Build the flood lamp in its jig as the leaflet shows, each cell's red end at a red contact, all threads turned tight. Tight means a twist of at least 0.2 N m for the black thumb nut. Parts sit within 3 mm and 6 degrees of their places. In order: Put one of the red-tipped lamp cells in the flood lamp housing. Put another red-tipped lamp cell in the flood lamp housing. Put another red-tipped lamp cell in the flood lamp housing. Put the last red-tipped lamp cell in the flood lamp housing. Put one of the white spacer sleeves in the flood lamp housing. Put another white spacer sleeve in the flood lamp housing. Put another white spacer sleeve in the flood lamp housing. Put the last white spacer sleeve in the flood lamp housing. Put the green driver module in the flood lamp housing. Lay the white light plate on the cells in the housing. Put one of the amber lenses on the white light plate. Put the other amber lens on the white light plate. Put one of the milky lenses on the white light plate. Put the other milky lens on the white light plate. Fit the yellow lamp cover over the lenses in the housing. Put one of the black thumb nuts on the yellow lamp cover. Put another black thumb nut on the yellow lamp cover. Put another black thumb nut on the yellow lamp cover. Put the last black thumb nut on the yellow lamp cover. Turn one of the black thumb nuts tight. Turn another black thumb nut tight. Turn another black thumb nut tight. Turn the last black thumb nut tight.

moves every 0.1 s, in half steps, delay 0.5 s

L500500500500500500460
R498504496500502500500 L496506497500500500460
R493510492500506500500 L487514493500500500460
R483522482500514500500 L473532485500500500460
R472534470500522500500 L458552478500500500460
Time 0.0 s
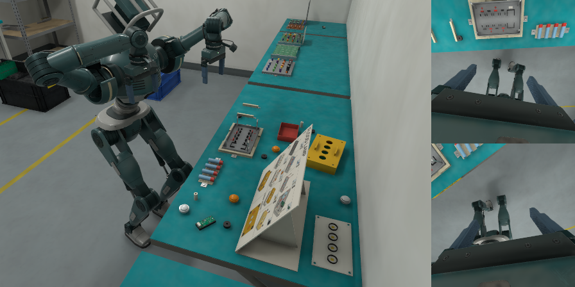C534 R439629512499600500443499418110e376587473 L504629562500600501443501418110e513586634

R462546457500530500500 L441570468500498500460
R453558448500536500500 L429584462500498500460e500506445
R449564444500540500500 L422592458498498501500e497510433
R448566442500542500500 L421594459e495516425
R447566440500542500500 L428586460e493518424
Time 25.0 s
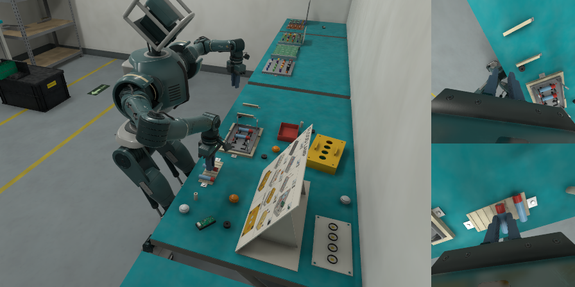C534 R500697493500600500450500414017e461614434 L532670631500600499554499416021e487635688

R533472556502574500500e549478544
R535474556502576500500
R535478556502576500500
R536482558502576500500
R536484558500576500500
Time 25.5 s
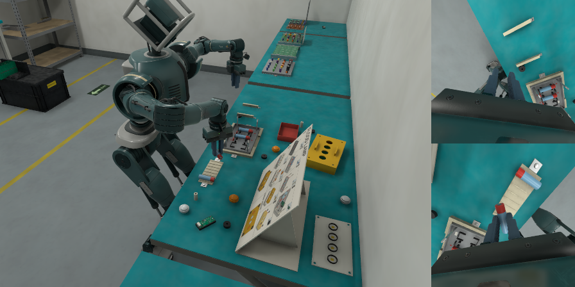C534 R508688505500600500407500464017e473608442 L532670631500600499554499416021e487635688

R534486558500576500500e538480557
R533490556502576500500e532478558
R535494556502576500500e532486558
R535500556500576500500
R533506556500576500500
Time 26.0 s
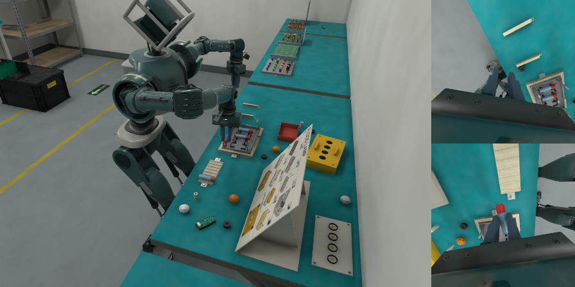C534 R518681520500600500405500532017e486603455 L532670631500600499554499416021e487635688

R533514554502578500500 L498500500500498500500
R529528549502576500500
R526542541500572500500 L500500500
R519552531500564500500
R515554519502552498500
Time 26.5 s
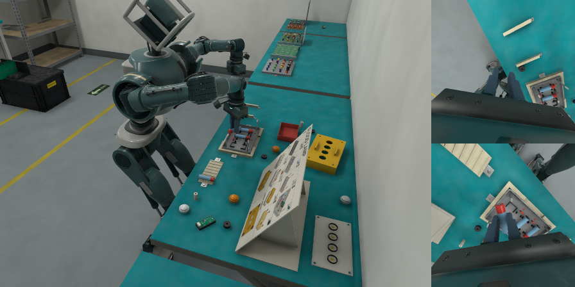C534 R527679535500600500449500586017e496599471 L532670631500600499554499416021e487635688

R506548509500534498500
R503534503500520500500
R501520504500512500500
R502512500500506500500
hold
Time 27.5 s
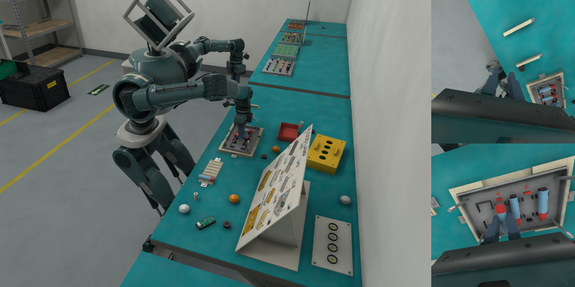C534 R535697548500600500532500595017e505607489 L532670631500600500555499416021e487635688

hold
R498506500
R498512500
R498516500
R500516500
R500512500
R500508500
R500504500
hold
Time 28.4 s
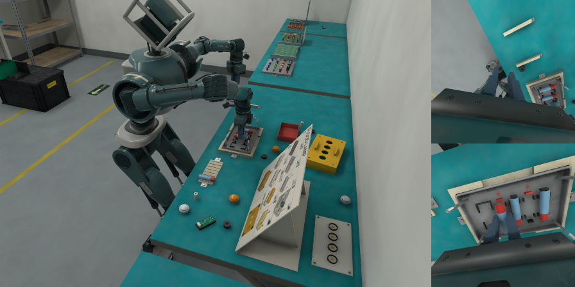C534 R535698548500600500532500595017e505607489 L532670631500600499555499416021e487635688

hold
R500506500
R500510500
R500510500
R500506500500502500510
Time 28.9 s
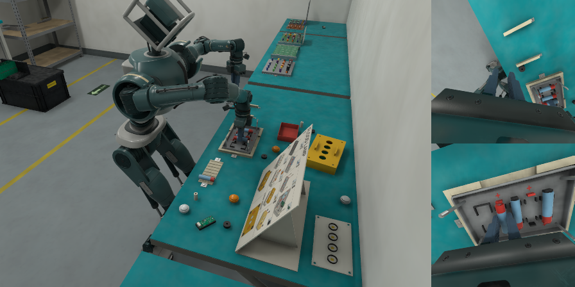C534 R535701548500600500532500595017e505609489 L532670631500600499555499416021e487635688

R500504500500502500505
hold
hold
R500498502
R498488502
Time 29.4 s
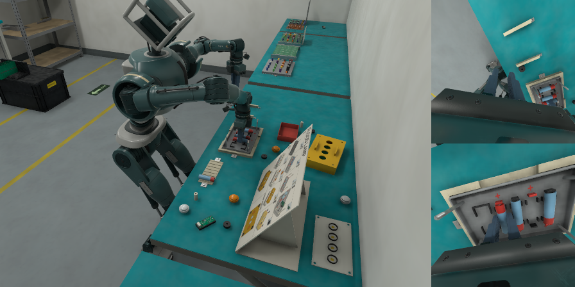C534 R535702548500600500532500595017e506610489 L532670631500600499555499416021e487635688

R498476500500498500507
R496462493
R492452483
R479452460e474456457
R463456435e463452437
R449466411500498500500
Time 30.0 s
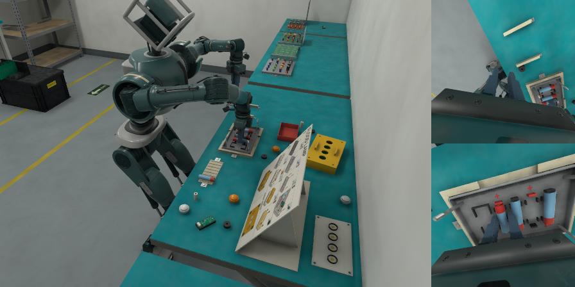C534 R535702548500600500533500594022e506610489 L532670631500600499555499416021e487635688

R442474398
R440484390
R438492389
R438502389498498500500e418490410
R438510389e410504412
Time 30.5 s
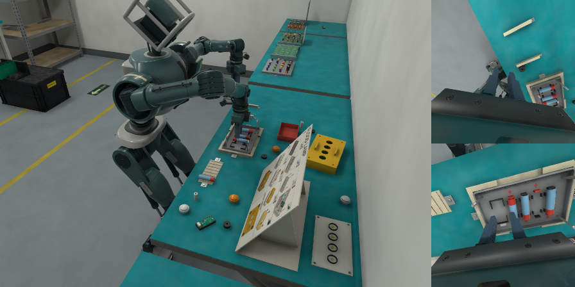C534 R530691540500600500532500595029e500600480 L532671631500600499555499416021e487635688

R438520391e404546401
R441528394500498500500e390584394
R447532403e393586416
R455532418e403574442
R468528442e434550470
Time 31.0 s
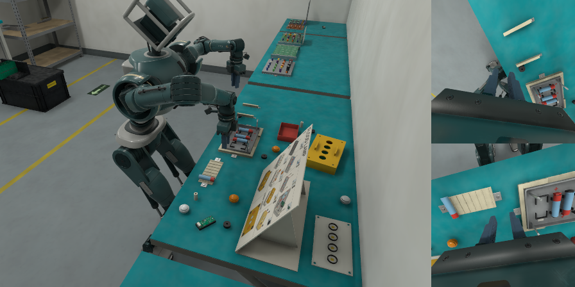C534 R514687512501600500531500595029e481595455 L532670631500600499555499416021e487635688

R479526462e457528483
R489518480e482512494
R496512491498500502500e498506498
hold
R500502500
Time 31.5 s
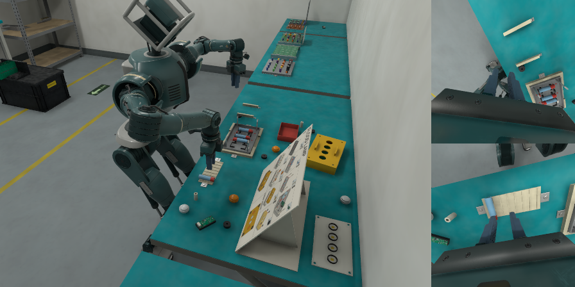C534 R500693487501600501530498596029e454612432 L532670631500600499555499416021e487635688

hold
hold
hold
hold
hold
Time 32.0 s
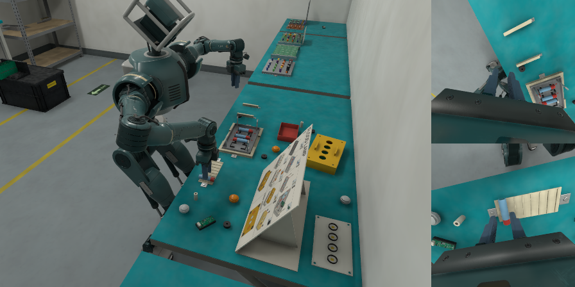C534 R497697481500600500529500596029e448616430 L532671631500600499555499416021e487635688

R498500500
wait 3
R501508504500502500500
R502516508500504500500
R501524506
R500526502500502498500e509520502
R498520500e500520498
R500510500e500518500
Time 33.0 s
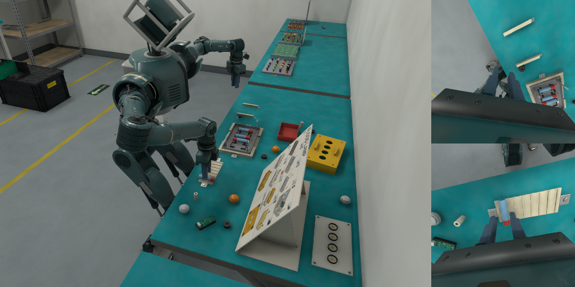C534 R497697481500600500529500596029e448616430 L532670631500600499555499416021e487635688

hold
hold
hold
R500500500500500500471
hold
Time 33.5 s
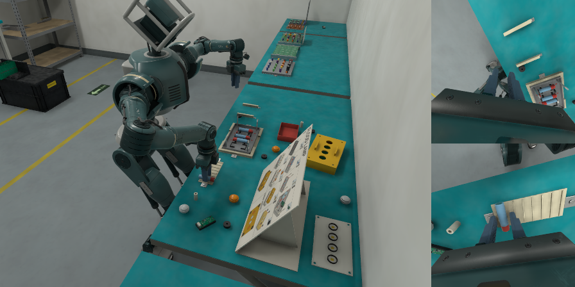C534 R497703482500600500532500595029e450619430 L532670631500600499555499416021e487635688

hold
hold
hold
hold
hold
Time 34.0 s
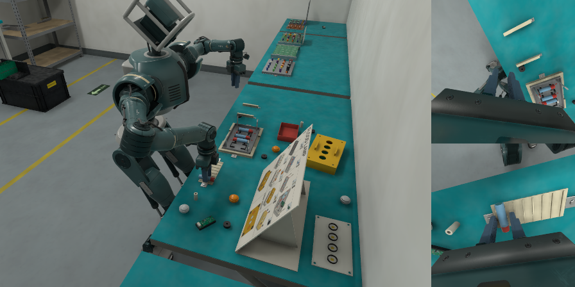C534 R497703482501600500532500595024e450620430 L532670631500600499555499416021e487635688

hold
R500490500
R500480502500498500500
R501476504500488500500
R502476508500474500500
R510472518500458500500
R518468533498446500500
R525468548498436500500
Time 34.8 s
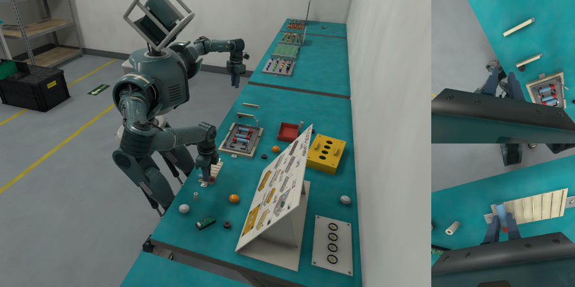C534 R497702482500600500532500595017e450620430 L532670631500600500555499416021e487635688

R531468556500432500500e564468529
R535468562500432502500
R535470566500434500500
R536472568500434500500
R536474570500434500500
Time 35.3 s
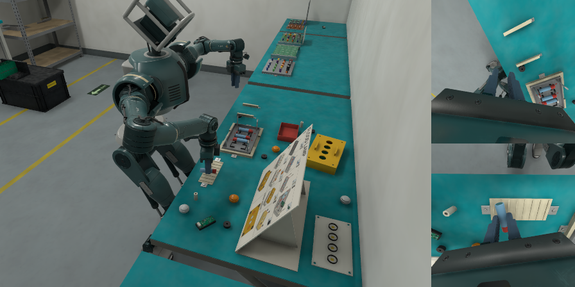C534 R499695486501600500503500600017e453617431 L532670631500600500555499416021e487635688

R536478570500434500500
R536482570502434500500
R537484572502434500500
R539488571500434500500e554492557
R539492571500434500500
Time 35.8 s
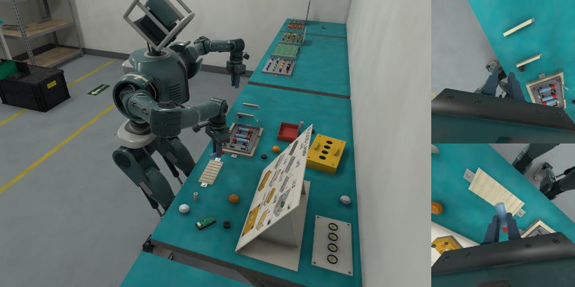C534 R508687503500600500444501583017e472610441 L532670631500600500555499416021e487635688

R539494571500434500500
R536500570500432500500
R538504569502432498500
R538508569502434498500
R538510569500434500500
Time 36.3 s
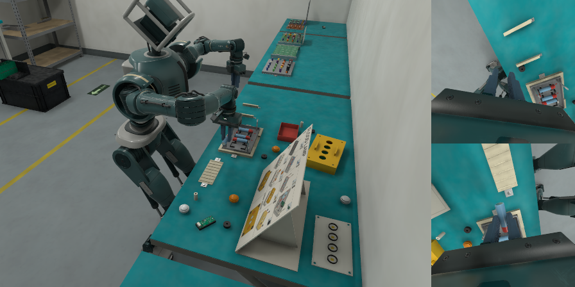C534 R518682522500600500406500535017e488608455 L532670631500600500555499416021e487635688

R536516570500432500500
R535520566500432500500
R534526560500430498500
R531530556500432498500
R525534546502438500500
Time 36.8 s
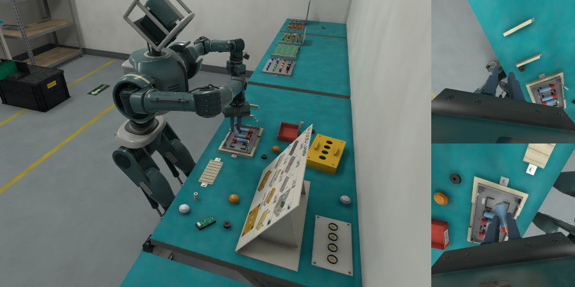C534 R528683540500600501404500474017e500612472 L532670631500600500555499416021e487635688

R517536531502448500500
R510532516500462498500
R504526507500474498500
R501516504500484500500
R500508502500492500500
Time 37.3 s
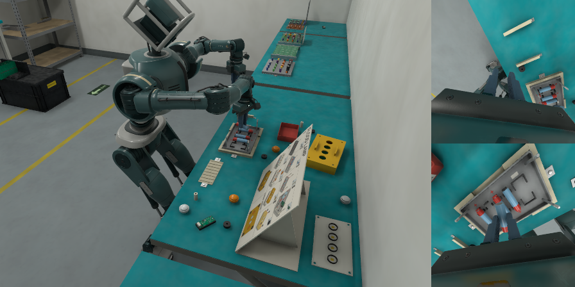C534 R538689558499600500438500422017e507619490 L532670631500600500555499416021e487635688

hold
hold
hold
hold
hold
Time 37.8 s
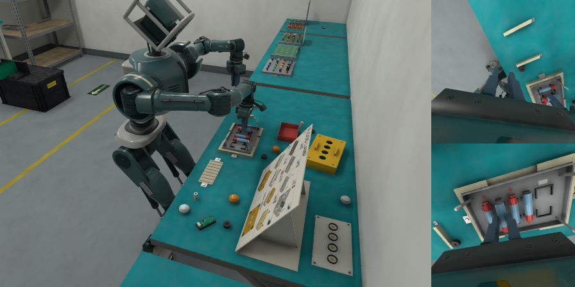C534 R540696562500600500467500406017e509625496 L532670631500600500555499416021e487635688

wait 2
R502506500
R502512502500498500500
R500516502
R500516500
R500512500
R500508500
hold
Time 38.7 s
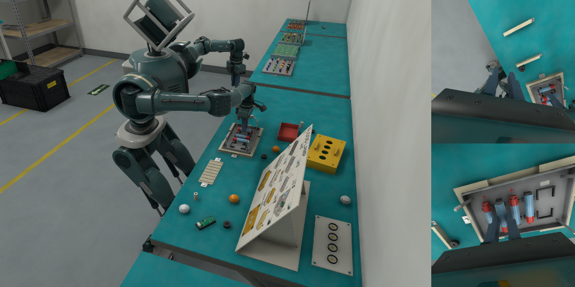C534 R541697562500600500468500405017e509625496 L532670631500600499555499416021e487635688

hold
hold
R502504500
R502510500
R502512500
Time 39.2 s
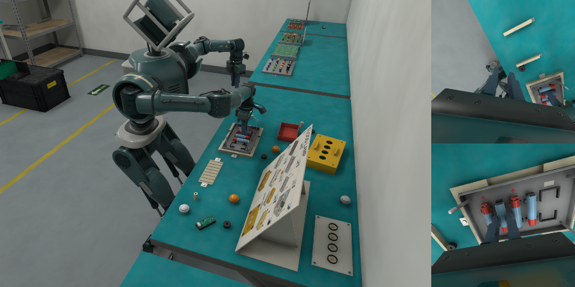C534 R540700563500600500469500405017e509627497 L532670631500600499555499416021e487635688

R500508500500500500510
R500504498500500500505
hold
R500500500
hold
R500488500
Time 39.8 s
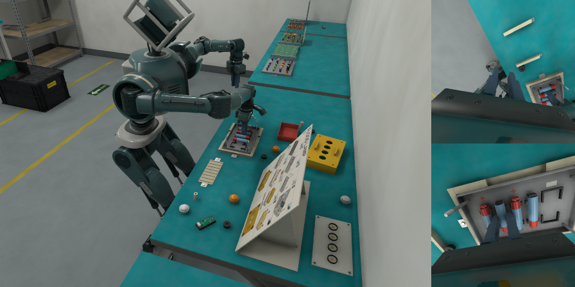C534 R540702563500600500469500405017e509628497 L532670631500600499555499416021e487635688

R500476500500500500514
R500468500500504502500
R502468500500512502500
R511468493503528505500
R519468485506542509500
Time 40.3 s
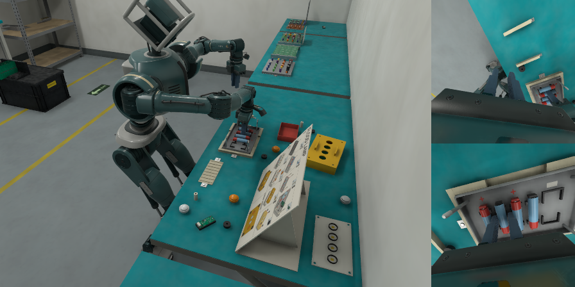C534 R540702563500600500469500405022e509629497 L532670631500600499555499416021e487635688

R535472476507554511500e497486486
R548476469509564512500e499494488
R558482464510568510500
R561488462512566509500
R563490461514566507500
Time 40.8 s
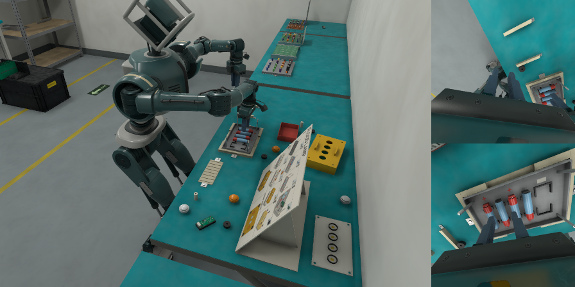C534 R542694562497600502455501411036e509625496 L532670631500600499555499416021e487635688

R563490463514566507500
R565490463513564505500
R567490462515564503500
R569490460514566499500
R569490460514566499500
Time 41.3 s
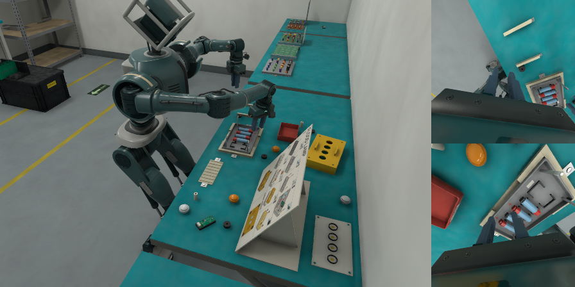C534 R556689553492599515413500451036e508625492 L532670631500600500555499416021e487635688

R569494462516566496500
R566500465515566495500
R556506469513562495500
R546512477509554494500
R532516487507540494500
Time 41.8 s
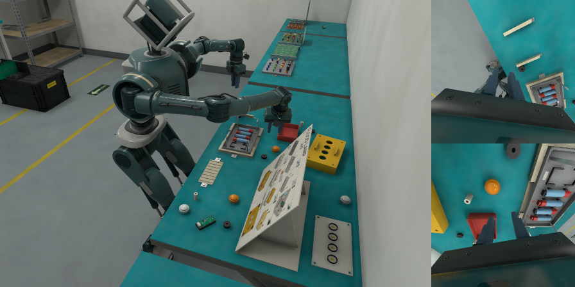C534 R574686542503595530400500510036e507627488 L532670631500600499555499416021e487635688

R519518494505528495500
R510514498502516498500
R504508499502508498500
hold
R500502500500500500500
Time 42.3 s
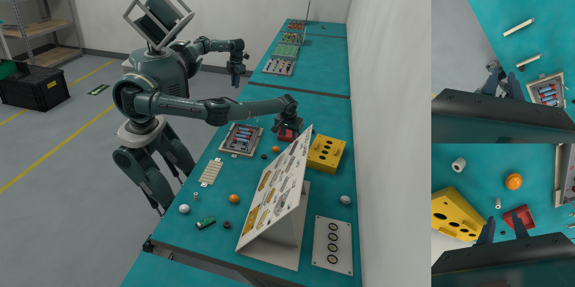C534 R589688535525591533420500561036e507629486 L532670631500600499555499416021e487635688

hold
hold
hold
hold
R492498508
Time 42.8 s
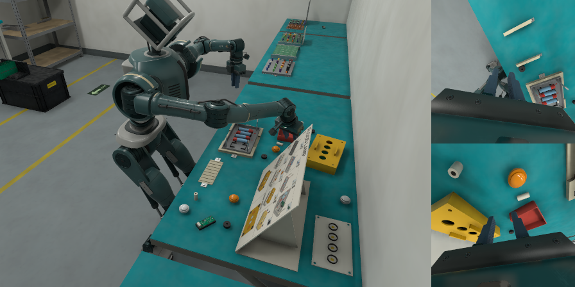C534 R591690534531590532427500569036e506630484 L532670631500600500555499416021e487635688

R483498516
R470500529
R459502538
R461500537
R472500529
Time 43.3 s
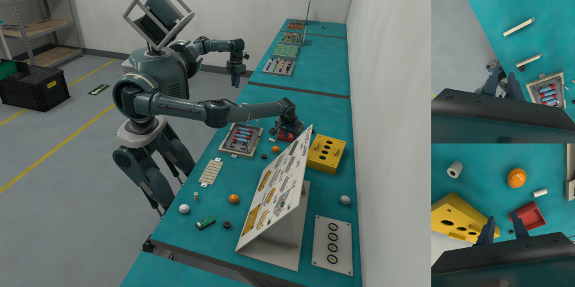C534 R590690534530590532427500569036e506630485 L532670631500600500555499416021e487635688

R484500518
R490500509
R495500503
hold
hold
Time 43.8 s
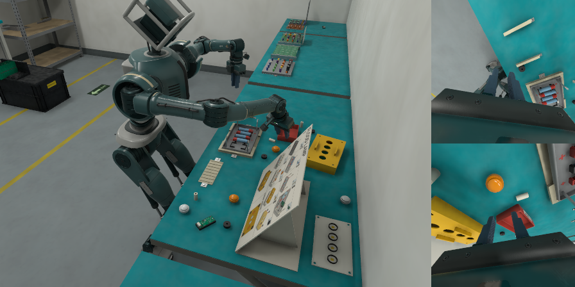C534 R582690543530590532427500569036e505628481 L532670631500600499555499416021e487635688

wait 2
R498490498498498500500 L504502491502504498518
R492480494498494500500 L510504481503510497500
R480466482497488503500e494472481 L518508463505518495500
R462460468493480506500 L529514446504524491500
R442460452491474506500 L537518428505530487500
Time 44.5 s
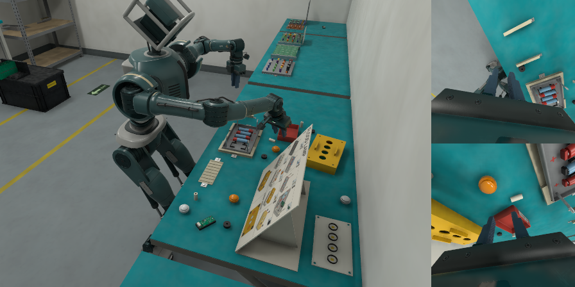C534 R580690545530590532427500569036e505627481 L532670631500600499555499416021e487635688

R427466439491470506500 L544518414505536485500
R417478431489470507500 L548520405505538485500e594432444
R412486428487470507500 L550522403503536485500e592432428
R411490426489470507500 L552520402501534485500e586446419
R411492424489472507500 L551520400501534485500e579462416
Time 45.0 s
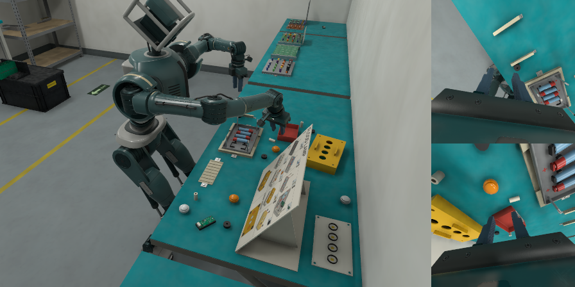C534 R575684541525591531422501562036e504622476 L536672624505600502544500410039e495628686

R411494422489474507500 L549520399499536486500e571476414
R411494422489474505500 L549520401498538484500e560484419
R411494422491474504500 L548520405496540482500e547492428
R409494422490476502500 L547518407496540480500
R408494420490478502500 L547518409494542481500
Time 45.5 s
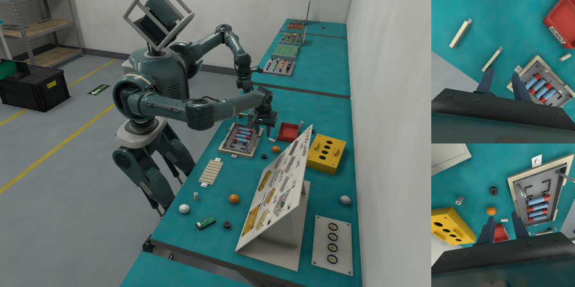C534 R554678523513595528408501539036e492616457 L549678600519598503513500401039e519611669

R408494418490480502500 L544522412494544481500
R410492420490480502500e402500459 L537526428492542483500
R410492420490480502500 L530528442493536485500
R408492420490480502500 L522526462493526487500
R408494420490480502500 L514522478494518491500
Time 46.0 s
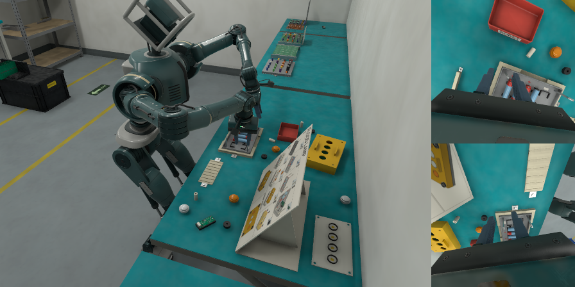C534 R530676502505598521401501517036e472614440 L562683574532595493479500402039e535607648

R411494422490478500500 L508516492497510495500
R412492421490476500500 L506510499500504498500
R412492419490476500500 L502504500500502500500
R415494423490478500500
R426494435490480500500
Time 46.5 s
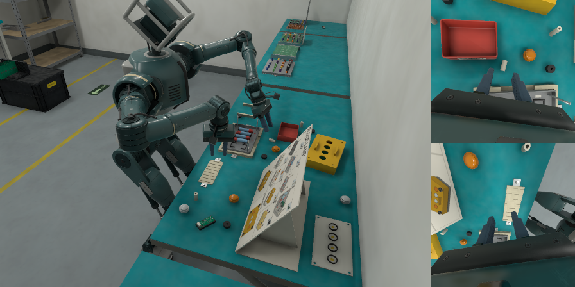C534 R506673481501599514400501498036e445616429 L570690556539589476447500415039e540613638

R439496446492482500500
R458496460494488499500
R471498472496492501500
R484498483496496501500
R492500492498498500500
